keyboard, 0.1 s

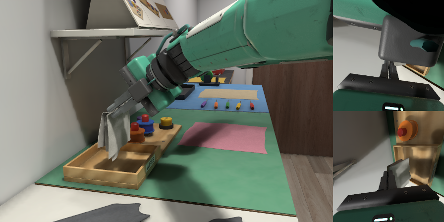R -93 152 705, -81 58 10, 56 81 -15, 3. L -112 151 619, -76 58 31, 56 81 -15, 3. Base. Camera 313, 0 24 97, 100 2 0

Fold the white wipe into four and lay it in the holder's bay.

R> a24 w7 j2 x2 L> a23 w7 j1
